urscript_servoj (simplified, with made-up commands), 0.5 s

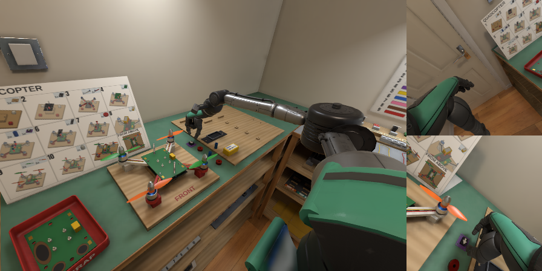R joints 106 77 -106 78 94 -46 -1, 574 -509 918, -1 1 -100, 100 2 -1, 14, tips 15 27 124, 15 68 125, 6 44 74, -10 40 66, -22 39 59. L joints 52 75 -13 130 74 -94 42, 432 286 1086, 1 0 -100, -100 1 -1, 96, tips 15 12 123, 21 -106 124, 4 -106 125, -13 -107 122, -28 -104 102. Torso joints 230. Base. Head -46 26. Camera 128 -66 1303, 56 -64 -52, -71 -70 10
right: servoj([1.8556, 1.3430, -1.8437, 1.3562, 1.6476, -0.8065, -0.0168])
right: rq_move(218)
right: set_thumb([0.015, 0.027, 0.124])
right: set_index([0.015, 0.068, 0.125])
right: set_middle([0.006, 0.044, 0.074])
right: set_ring([-0.010, 0.040, 0.066])
right: set_little([-0.022, 0.039, 0.059])
left: servoj([0.9064, 1.3060, -0.2356, 2.2758, 1.2920, -1.6476, 0.7322])
left: rq_move(0)
left: set_thumb([0.015, 0.012, 0.123])
left: set_index([0.021, -0.106, 0.124])
left: set_middle([0.004, -0.106, 0.125])
left: set_ring([-0.013, -0.107, 0.122])
left: set_little([-0.028, -0.104, 0.102])
set_torso([0.230])
set_base([0.000, 0.000, 0.0000])
set_head([-0.7984, 0.4555])

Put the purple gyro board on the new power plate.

right: servoj([1.8470, 1.3435, -1.8473, 1.3594, 1.6352, -0.7931, 0.0033])
right: rq_move(217)
right: set_index([0.015, 0.067, 0.125])
right: set_little([-0.021, 0.039, 0.059])
set_base([0.000, 0.000, -0.0003])
set_head([-0.7958, 0.4548])
